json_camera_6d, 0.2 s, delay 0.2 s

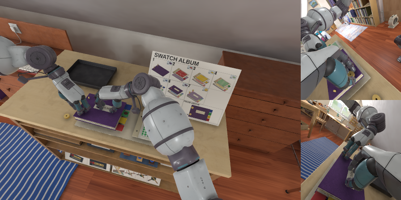R -202 36 695, -35 54 76, -91 -39 -14, 27, tips 21 34 153, 30 81 155, 6 82 154. L -330 41 689, -9 63 77, -88 -41 23, 15, tips 21 -39 153, 34 -73 155, 9 -75 154. Base. Camera 672, 7 -63 -77
{"right": {"position": [-0.202, 0.036, 0.695], "rotation": [-0.225, 0.742, -0.631, -0.908, -0.394, -0.139], "gripper": 0.027, "thumb": [0.021, 0.034, 0.153], "index": [0.030, 0.081, 0.155], "middle": [0.006, 0.082, 0.154]}, "left": {"position": [-0.330, 0.041, 0.689], "rotation": [-0.460, 0.661, -0.592, -0.883, -0.407, 0.233], "gripper": 0.015, "thumb": [0.021, -0.039, 0.153], "index": [0.034, -0.073, 0.155], "middle": [0.009, -0.075, 0.154]}, "base": [0.000, 0.000, 0.000]}

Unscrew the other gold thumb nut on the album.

{"right": {"position": [-0.202, 0.038, 0.699], "rotation": [-0.225, 0.741, -0.633, -0.907, -0.396, -0.141], "gripper": 0.031, "thumb": [0.021, 0.030, 0.154], "index": [0.030, 0.081, 0.155], "middle": [0.006, 0.082, 0.154]}, "left": {"position": [-0.330, 0.042, 0.690], "rotation": [0.074, 0.775, -0.628, -0.994, 0.006, -0.110], "gripper": 0.000, "thumb": [0.024, -0.052, 0.149], "index": [0.033, -0.069, 0.153], "middle": [0.009, -0.069, 0.152]}, "base": [0.000, 0.000, 0.000]}
